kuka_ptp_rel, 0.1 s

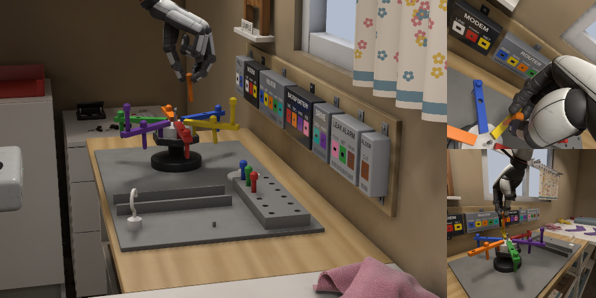R joints -3 -6 113 -23 42 7, 602 26 245, 1 -1 -100, 99 -13 1, 7, tips 21 51 176, 34 78 178, 9 81 178, -15 60 80, -31 60 72. Torso joints 443. Base. Camera 243 -1760 583, 23 93 -28, 97 -24 0

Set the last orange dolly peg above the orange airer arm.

PTP_REL {A1 -2.82, A2 -0.34, A3 0.11, A4 -0.90, A5 0.36, A6 1.35}
GRIP(0.0)
